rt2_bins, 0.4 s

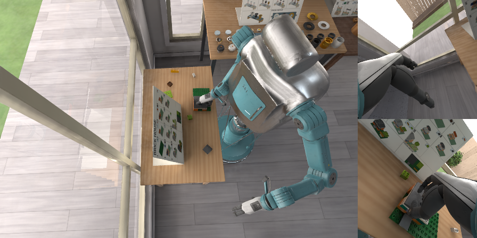R 240 -198 72, 0 -1 -100, 91 -41 0, 15, tips 17 25 106, 17 68 108, 6 43 71. L 400 439 282, 0 0 -100, -100 0 0, 96, tips 15 12 123, 21 -106 124, 4 -106 125. Base. Camera 648 279 1332, -15 -34 -93, -89 45 -2

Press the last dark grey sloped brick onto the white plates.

0 143 161 138 129 127 173 164 127 122 131 127 134 131 128 128 129 128 128 128 128 128 128 0 128 128 128 128 128 128 128 128 128 128 128 128
